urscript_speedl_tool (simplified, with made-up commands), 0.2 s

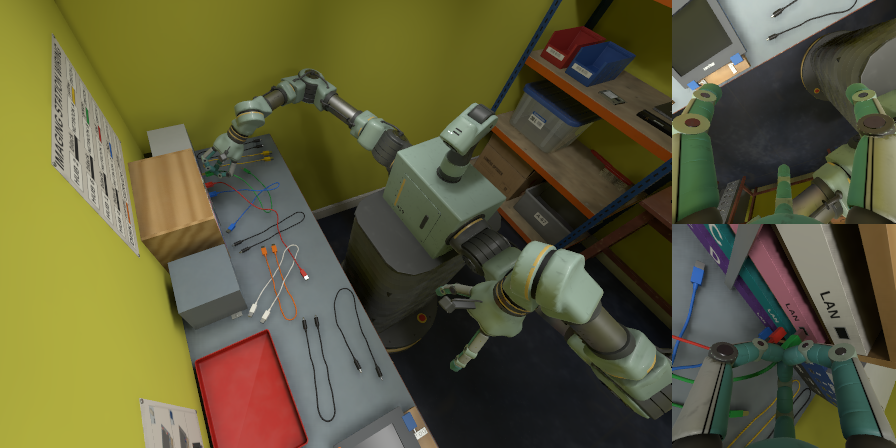R -339 775 713, -56 77 -29, -72 -29 63, 1, tips 0 -9 133, 5 4 130, -9 6 133. L 315 588 174, 0 100 0, -50 0 87, 142, tips 0 82 147, 71 -41 147, -71 -41 147. Base. Camera 1714, 7 82 56, 100 -9 0

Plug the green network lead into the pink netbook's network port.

right: speedl(in_tool([0.002, 0.005, 0.008, 0.00, 0.00, 0.00]), a=5)
right: rq_move(254)
right: set_thumb([0.000, 0.000, 0.000])
right: set_index([0.000, 0.000, 0.000])
right: set_middle([0.000, 0.000, 0.000])
left: speedl(in_tool([-0.002, -0.001, 0.000, 0.00, 0.00, 0.00]), a=5)
left: rq_move(0)
left: set_thumb([0.000, 0.000, 0.000])
left: set_index([0.000, 0.000, 0.000])
left: set_middle([0.000, 0.000, 0.000])
set_base([-0.001, 0.000, 0.00])
